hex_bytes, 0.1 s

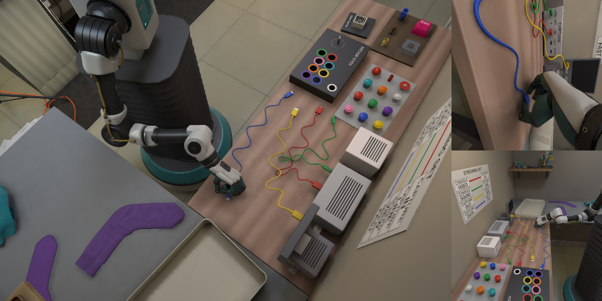R -80 1011 292, -9 77 -63, 99 -1 -15, 12, tips 17 28 106, 17 66 108, 7 44 74, -10 40 66, -22 39 60. Base. Camera 1012, -8 91 42, 100 9 0

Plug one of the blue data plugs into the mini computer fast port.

800800800800800800ECC80080080080C7E77FA800800800800800800800800800800800800
